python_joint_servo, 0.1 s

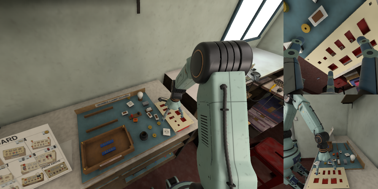R joints 23 30 108 7 34 41, 419 -185 76, 0 1 -100, 36 -93 -1, 142, tips 0 -82 146, 71 40 146, -71 40 146. Torso joints 260. Base. Camera 50 180 732, 67 -26 -70, -36 -93 0
arm.servo_j([0.400, 0.530, 1.883, 0.117, 0.594, 0.708])
arm.gripper.move(0.142)
arm.move_thumb(0.000, -0.082, 0.146)
arm.move_index(0.071, 0.040, 0.146)
arm.move_middle(-0.071, 0.040, 0.146)
torso.move(0.260)
base.move(0.000, 0.000, 0.000)

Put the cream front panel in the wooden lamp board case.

arm.servo_j([0.440, 0.574, 1.827, 0.108, 0.610, 0.920])
arm.move_thumb(0.000, -0.082, 0.147)
arm.move_index(0.071, 0.041, 0.146)
arm.move_middle(-0.071, 0.041, 0.146)
